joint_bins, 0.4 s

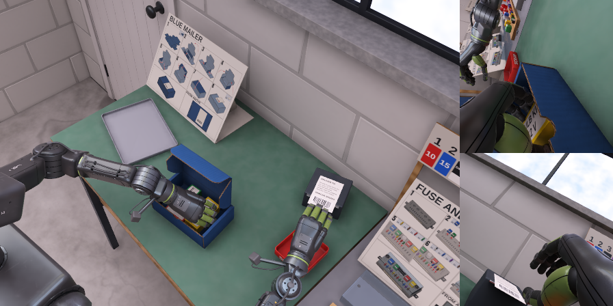R joints 19 37 -7 80 -36 11 75, 651 -366 979, 87 16 -46, 45 8 89, 29, tips 15 25 124, 21 69 125, 4 69 125, -13 69 122, -27 71 109. L joints 61 19 -78 95 49 -48 -27, 505 -81 886, 52 -4 -85, 5 100 -2, 54, tips 15 -12 125, 21 -81 125, 4 -81 126, -13 -76 121, -27 -77 109. Torso joints 435. Base. Camera 18 -572 2012, 50 39 -77, 61 -79 0

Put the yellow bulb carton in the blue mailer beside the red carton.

128 128 128 128 128 128 128 76 128 128 128 128 128 128 128 128 128 128 128 128 128 128 128 147 131 134 147 139 107 142 157 128 130 128 128 125 128 128 125 128 129 121 128 128 122 128 128 128 128 128
